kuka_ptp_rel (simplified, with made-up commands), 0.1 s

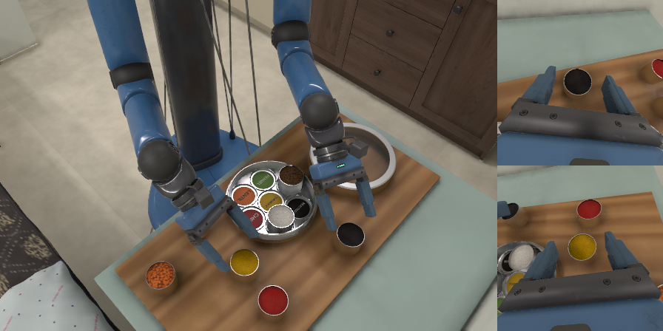R joints 8 -3 110 29 -61 145, 574 -192 873, 74 32 -59, 40 -92 0, 78. L joints -23 6 99 -15 -53 -162, 623 41 875, 80 -11 -59, -13 -99 0, 78. Torso joints 650. Camera 897 -353 1613, -53 30 -80, 48 88 1

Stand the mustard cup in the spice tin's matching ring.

L: PTP_REL {A1 -0.02, A2 0.15, A3 -0.41, A4 -0.07, A5 0.25, A6 0.11}
